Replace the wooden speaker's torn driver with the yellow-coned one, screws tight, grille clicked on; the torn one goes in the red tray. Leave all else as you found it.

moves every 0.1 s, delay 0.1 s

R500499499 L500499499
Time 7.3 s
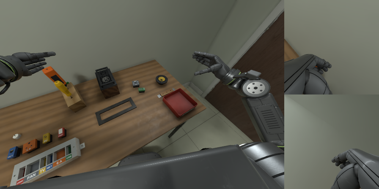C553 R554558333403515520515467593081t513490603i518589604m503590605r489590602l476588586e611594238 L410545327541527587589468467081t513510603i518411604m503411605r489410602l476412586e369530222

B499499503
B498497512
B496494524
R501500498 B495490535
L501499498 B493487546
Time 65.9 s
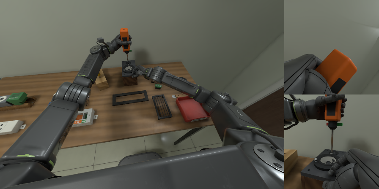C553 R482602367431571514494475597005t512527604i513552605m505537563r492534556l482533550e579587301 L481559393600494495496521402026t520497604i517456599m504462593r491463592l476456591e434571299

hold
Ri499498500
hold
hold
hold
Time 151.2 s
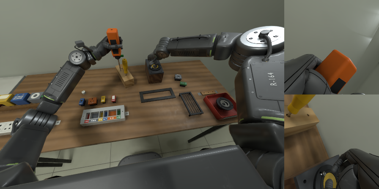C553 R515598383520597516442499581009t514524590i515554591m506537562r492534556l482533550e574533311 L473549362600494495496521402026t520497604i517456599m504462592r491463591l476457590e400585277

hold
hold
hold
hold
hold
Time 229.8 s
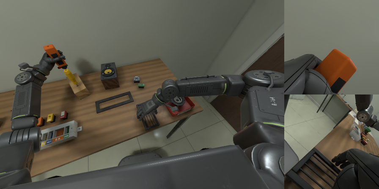C553 R505621302500600500406500465081t512490603i518589604m504590605r489590602l477587586e597559299 L386568372585493552552521417025t521497604i517456599m504462592r491464591l477457590e391590263

hold
hold
hold
hold
L501502498500500501500
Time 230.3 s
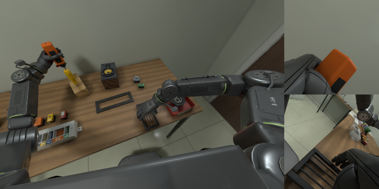C553 R505621302500600500406500465081t512490603i518589604m504590605r489590602l477587586e597559299 L386566372586492551552520417025t521497604i517456599m504462592r491464591l477457590e390589263

L501506498501500502500
L501509499
L501510499
L502510499
L501512498
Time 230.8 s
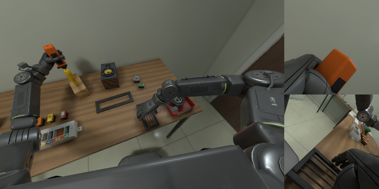C553 R505621302500600500406500465081t512490603i518589604m504590605r489590602l477587586e597559299 L386570372586493551551521417025t521497604i517456599m504462592r491464591l477457590e392591263

L501519498
L501528499
L502536499
L502536499
L502525499
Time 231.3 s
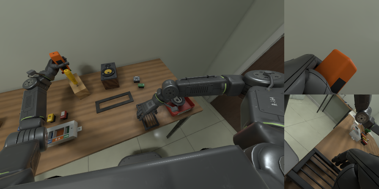C553 R505621302500600500406500465081t512490603i518589604m504590605r489590602l477587586e597559299 L386582372586493551551522417025t521497604i517456599m504462592r491464591l477457590e396594264

hold
hold
L501499498
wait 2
Rt500509501i500495501m500495500r500494500l500496502 L501499499t496497501i500507497m501505496r501505496l503504498
Lt501500500i500501500m500501500r500501500l500501500
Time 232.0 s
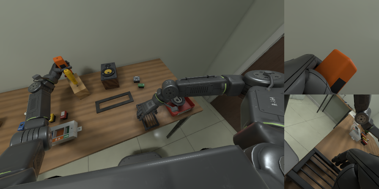C553 R505621302500600500406500465081t512490603i518589604m504589605r490590602l477587586e597559299 L386586372586493551551522417025t521497604i517456599m504462592r491464591l477457590e397595265

Rt500508501i500495501r500495500l500496502 Lt500501500i500499500m500499500r500499500l500499500
Rt500502501i500499501m500495500r500495500l500498501 Lt499501500
Rt500505501i500497501m500499500r500499500 Lt498502500i500500499m500499499r500499499l501499500
Rr500499500 Lt498502499i500499500m500497500r500498500l500499500
Rm500501500r500499500 Lt494503500i501483505m499480508r499484506l501488500
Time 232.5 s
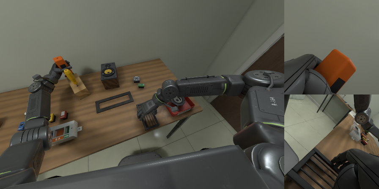C553 R505621302500600500406500465078t513495604i518585605m504585605r489584602l477580590e597559300 L386586372586494551551521417032t523500604i516451600m504459593r490460593l475453591e397595265

Ri500498500 Lt490506500i501471505m499470510r498468509l504477500
Lt489508500i502465502m500469509r499459507l506465496
L501500499t492507499i501481500m500478504r501479503l500476497
Lt494503499i501495500r501488500l500491498
Li500504501r500498500l498499500
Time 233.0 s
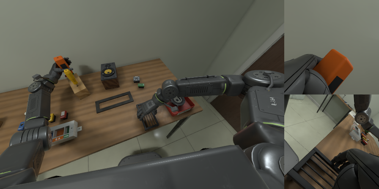C553 R505621302500600500406500465078t513496604i518585605m504586605r489584601l477580590e596559300 L386586372586494551551521417076t512509603i518417605m503424605r490423602l478419589e396595265

Lt499498500
Lt502497501m500499500l499498499
Lt503497501
Lt503497501
Lt502497501
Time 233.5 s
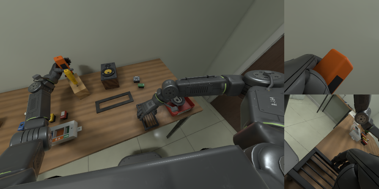C553 R505621302500600500406500465077t513496604i518585605m504586605r489584601l477580590e596559300 L386586372586494551551521417073t512506604i518421606m503421605r489420602l476419589e396595265

Ll500501500
hold
Ll501501501
hold
R501500500 L500499500
Ll500499500
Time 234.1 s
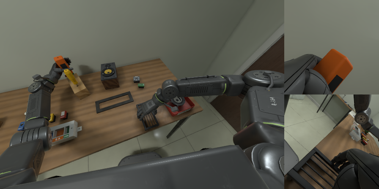C553 R505621302500600500406500465077t513496604i518585605m504586605r489584601l477580590e596559300 L386586372586493551551521417071t513504605i518421606m503421605r489420602l477420590e396595265

hold
L501499499
Lt500499499
hold
R500498499 L498499497
R500491499 L485500490
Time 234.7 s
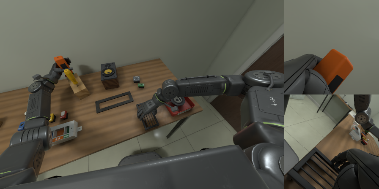C553 R505621303500600500406500465077t513496604i518585605m504586605r489584601l477580590e596559300 L386586372586494551551521417069t513503604i518421606m503421605r489420602l477420590e396595265

R500482499 L470501481t500499501
R500470499 L460500474t500498501e483485494
R500462499 L459495473
R500469499 L470478479t500499500
L483458488
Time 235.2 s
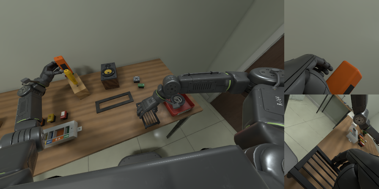C553 R505612303500600500406500465077t513496604i518586605m504586605r490583602l477580590e598554299 L373586364586493551551521417068t513501605i518421606m503421605r489420602l477420590e390590263

L495442495
L500439498
L501455498
L501475498
hold
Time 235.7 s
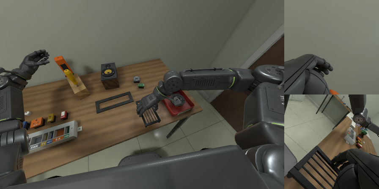C553 R505609303500600500406500465077t513496604i518586605m504586605r490583602l477580590e598554299 L370566362586494551551521417068t513501605i518421606m503421605r489420602l477420590e385586260

hold
R501499499
hold
B500500503
B500500512
B500500524
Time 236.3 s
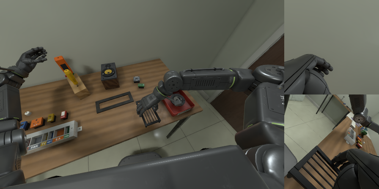C553 R505609303500600500406500465077t513496604i518586605m504586605r490583602l477580590e597554300 L370564362586494551551521417068t513501605i518421606m503421605r489420602l477420590e385586259

L500500499 B500500538
B500500549
B501500559
B501501567
B500501573
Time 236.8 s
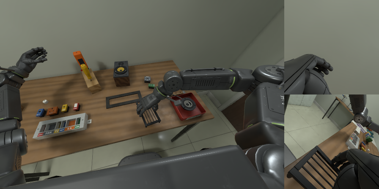C553 R505609303500600500406500465077t513496604i518586605m504586605r489583602l477580590e595554302 L370565362586494551551521417068t513501605i518421606m503421605r489420602l477420590e384586257

R500500499 B500500576
B500500578
B501500576
B501501572
B500500566
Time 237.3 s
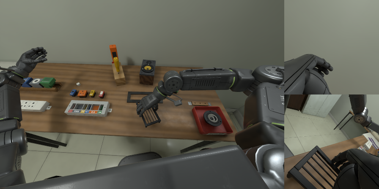C553 R505609303500600500406500465077t513496604i518586605m504586605r489583602l477580590e596554302 L370565362586493551551521417068t513501605i518421606m503421605r489420602l477420590e384586257

B500500558
B500500548
B500501536
B500500524
hold
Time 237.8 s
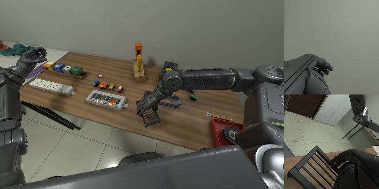C553 R505609303500600500406500465077t513496604i518586605m504586605r489583602l477580590e598554299 L370565362586494551551521417068t513501605i518421606m503421605r489420602l477420590e385586260

hold
hold
hold
hold
R509487515500504500500
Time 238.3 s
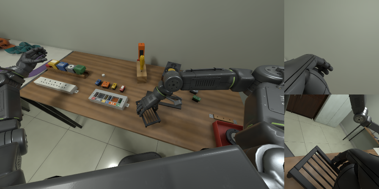C553 R505609303500600500406500465077t513496604i518586605m504586605r489583602l477580590e598554299 L370565362586494551551521417068t513501605i518421606m503421605r489420602l477420590e385586260

R519475531500509500500
R526465543500512500500
R528462546500513500500
R528462547500513500500
R528463548501513500500
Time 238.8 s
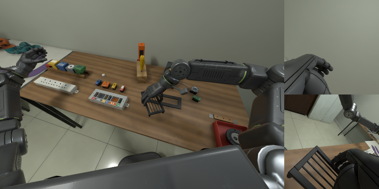C553 R513598317500600499402500478077t513496604i518586605m504586605r490583602l477580590e603549294 L370565362586494551551521417068t513501605i518421606m503421605r489420602l477420590e385586260

R528466548501513500500
R528469548501514500500e501487498
R529475548500514500500
R529479549500514500500
R530486551500514499500
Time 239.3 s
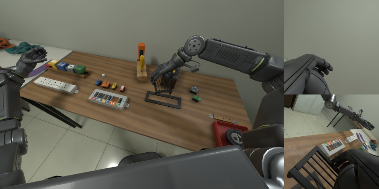C553 R524586336499600500400499496077t513496604i518586605m504586605r490583602l477580590e605546293 L370565362586494551551521417068t513501605i518421606m503421605r489420602l477420590e385586260

R530492552501515499500
R531499553501515499500
R532505554501515500500
R532511555501515500500e485503514
R532514555501516499500e482503516
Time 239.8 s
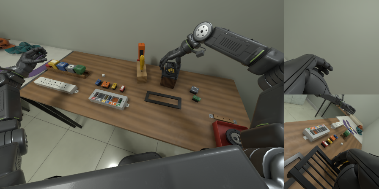C553 R538583360499600499402499519077t513496604i518586605m504586605r489583602l477580590e600546297 L370565362586494551551521417068t513501605i518421606m503421605r489420602l477420590e385586260

R530517552501515499500e479503517
R527518546501514499500
R519521533501510499500
R512522520
R506517509
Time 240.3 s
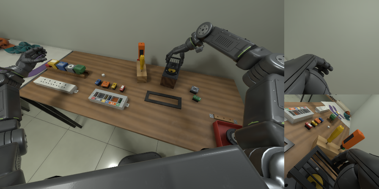C553 R549590379499600499407499538077t513496604i518586605m504586605r489583602l477580590e593547303 L370564362586494551551521417068t513501605i518421606m503421605r489420602l477420590e385585259

R502510503501501499500
hold
hold
hold
hold
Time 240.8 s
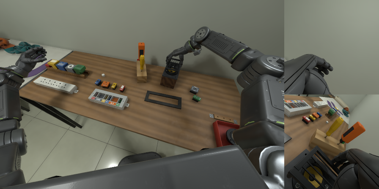C553 R550593381500600500408500539077t513496604i518586605m504586605r489583602l477580590e592549303 L370564362586494551551521417068t513501605i518421606m503421605r489420602l477420590e385585259

R500503498502498501500
R500507497503497501500
R500509497
R501509498501498500500
R501507499
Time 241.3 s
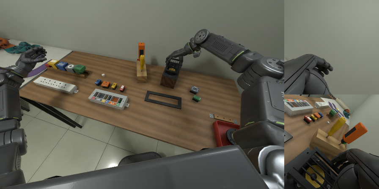C553 R550596381499600502407498537077t513496604i518586605m504586605r489583602l477580590e593550303 L370564362586494551551521417068t513501605i518421606m503421605r489420602l477420590e385585260

R500506499
hold
hold
hold
hold
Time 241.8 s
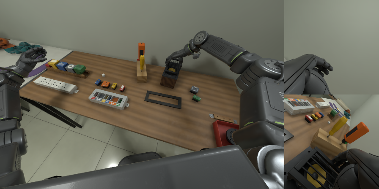C553 R550597381499600503407498536078t513495604i518586605m504586605r489585601l477580590e593551303 L370564362586494551551521417068t513501605i518421606m503421605r489420602l477420590e385585260

hold
R501497499
R501493499
R501493499
Rr500497501
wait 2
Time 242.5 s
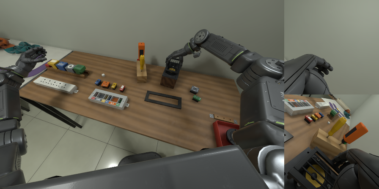C553 R550595381499600502407499536078t513496604i518585605m504586605r489584602l477580590e593550303 L370564362586494551551521417068t513501605i518421606m503421605r489420602l477420590e385585259

hold
R500500498502500501500
R500502497503501501500
R500504497
R500505498
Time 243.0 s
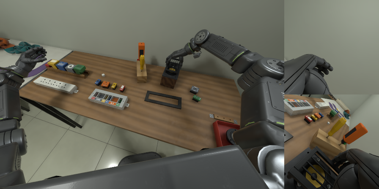C553 R550596381499600504407498536078t513495604i518585605m504586605r489584602l477580590e594550302 L370564362586494551551521417068t513501605i518421606m503421605r489420602l477420590e385585259

R501505499
R500505499t499505501r501499500
hold
hold
R501502499
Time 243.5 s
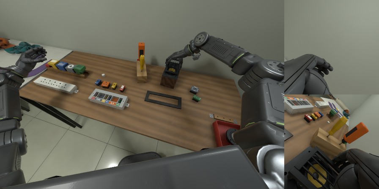C553 R550597381499600505407497537078t512495604i518586605m504586605r490585602l477580590e595551302 L370564362586493551551521417068t513501605i518421606m503421605r489420602l477420590e385585260

R501502499
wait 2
R501497499t501505501r499497501
R501493499
R501492499
Rr500499500
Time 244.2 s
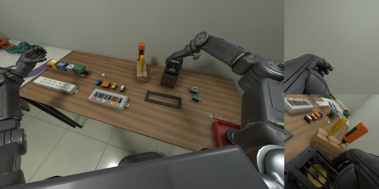C553 R550596381499600505407497537078t513495604i518586605m504586605r489584602l477580590e595551301 L370564362586494551551521417068t513501605i518421606m503421605r489420602l477420590e385585259

hold
hold
hold
R500501499501500501500
R500503500502500502500
R501504500
